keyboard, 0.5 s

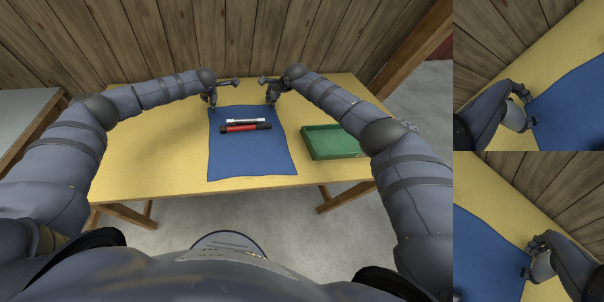R 203 485 600, 0 100 -1, -8 1 100, 34, tips 15 22 124, 21 72 126, 4 72 125, -12 72 122, -28 74 109. L -61 486 577, 0 100 -1, 8 -1 -100, 33, tips 15 -23 124, 23 -72 125, 6 -71 125, -10 -40 66, -21 -39 60. Base. Camera 1313, 0 83 56, 100 0 0

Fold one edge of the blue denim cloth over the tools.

R> f15 x1 L> f15 index 1 0 1
